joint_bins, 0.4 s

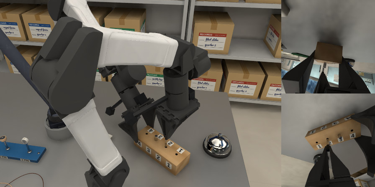R joints 14 -15 123 62 91 4, 257 -248 93, 17 3 -98, -18 98 0, 8. L joints 70 23 106 6 90 0, 226 -162 33, 24 -66 -71, 94 34 0, 64. Camera 1 -637 544, 34 75 -56, 91 -42 0

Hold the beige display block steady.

127 129 136 119 128 128 0 128 128 128 128 128 128 183
